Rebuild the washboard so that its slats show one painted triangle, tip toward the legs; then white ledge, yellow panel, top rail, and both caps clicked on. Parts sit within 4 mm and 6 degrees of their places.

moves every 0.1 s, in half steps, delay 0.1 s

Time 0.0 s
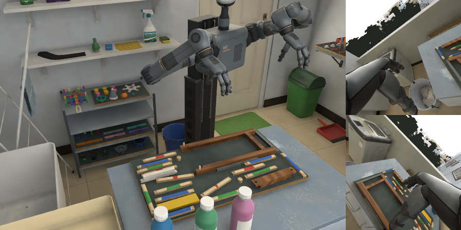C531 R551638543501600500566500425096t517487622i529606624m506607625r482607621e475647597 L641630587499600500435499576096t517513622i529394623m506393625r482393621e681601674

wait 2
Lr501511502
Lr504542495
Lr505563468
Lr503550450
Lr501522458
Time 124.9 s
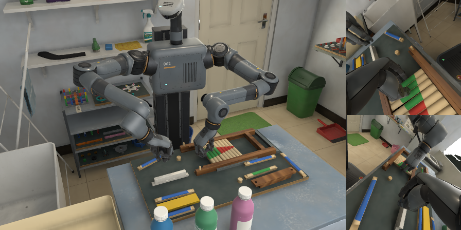C531 R493689486501600500596499529004t517537624i524557625m506557624r487540566e411621538 L539703513531594513588466534022t517472624i525433625m506434624r487459564e613650572

R608502498498544500500e538488475 L555466490498500506500r500500501
R608502498498544498500e546486473 L589486484497500510500
R610502500498544498500e556478472 L607498480497502510500r500500502
R610502500498546498500e568472471 L609500480497502510500
R610502498498546498500 L607500480497502512500
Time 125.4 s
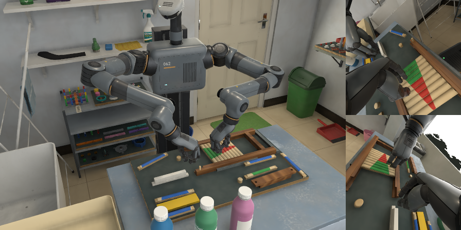C531 R521690486500600501599500488004t517537624i524557625m506557624r487540566e423617530 L557696510526596511590472534022t517472624i525433625m506434624r487460566e622645582

R610504500498544498500 L607500480497502512500
R608504500498544496500 L605500481497500510500
R608504500498546496500 L605500481497500510500
R608504498496546498500e597526483 L607500480497502510500
R610504498496546498500e610526490 L607500480497502510500
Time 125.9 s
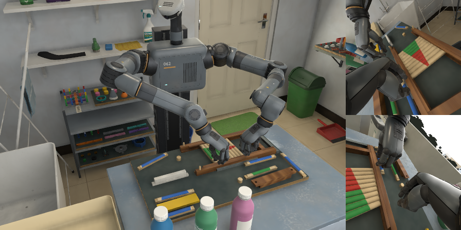C531 R550692486501600501586500448004t517537624i524557625m506557624r487540566e446616523 L586696505515599507593484533022t517472624i525433625m506434624r487460566e627644592

R610502498498546498500e614524502 L607500482497502510500
R610504498498546498500e621528513 L607500482495500510500
R608502496498544498500e630528527 L607500480495500510500
R602504497498542498500 L601502481497502510500
R580514498498534498500 L575512487498502506500
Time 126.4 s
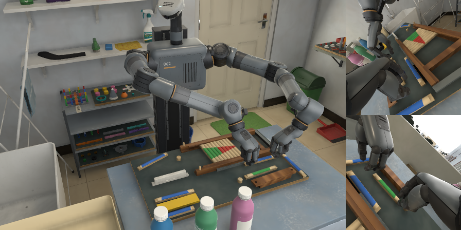C531 R580693486501600501557500418004t517537624i524557625m506557624r487540566e479623525 L616696499503600502594496533022t517472624i525433625m506434624r487460566e627644590

R552520500498524500500 L546518493498500502500
R522514500498512500500 L520514497500500500500
hold
hold
hold
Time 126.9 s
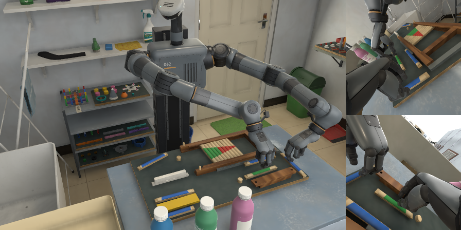C531 R593697486500600500541500409004t517537624i524557625m506557624r487540566e495629533 L628699497499600501595501532022t517472624i525433625m506434624r487460566e623645584

R502500500
hold
hold
hold
hold
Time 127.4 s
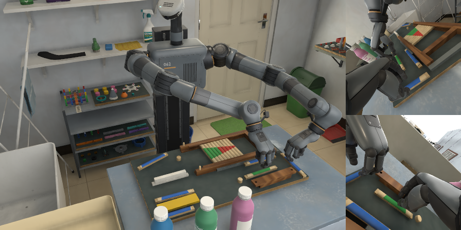C531 R593696486501600500541500409004t517537624i524557625m506557624r487540566e496629533 L627699497500600501595500532022t517472624i525433625m506434624r487460566e623645584

hold
R498518500
R496536500500502500500
R498542500
R498536504
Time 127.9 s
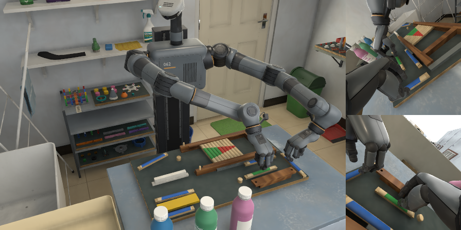C531 R593700486501600500540500408004t517537624i524557625m506557624r487540566e496632533 L627699497500600501595500532022t517472624i525433625m506434624r487460566e623645584

R493522517e494498496
R488506527
R489500521m500499500
R497498508
R500488500502500500500
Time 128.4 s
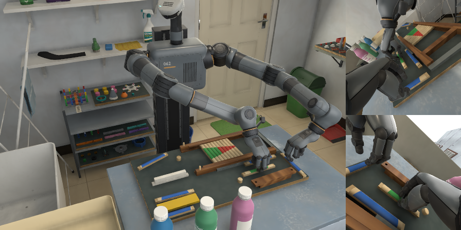C531 R591705490501600499540499408004t517537624i524558625m506558624r487540566e494632532 L627699497500600501595500532022t517472624i525433625m506434624r487460566e623645584

R502478498504500502500
R500482498504500502500
hold
hold
hold
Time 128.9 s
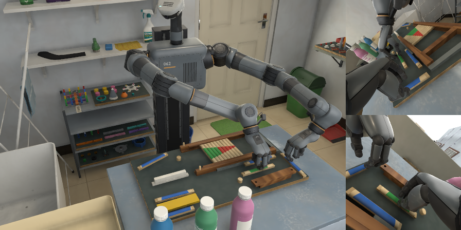C531 R591702490500600502540502408004t517537624i524557625m506557624r487540566e494631532 L627699497500600501595500532022t517472624i525433625m506434624r487460566e623645584

hold
Rt500495500i500505500m500505500
R500502500t500491500i501509500m500509500
R500504500
R500504502
R498508502500504500500
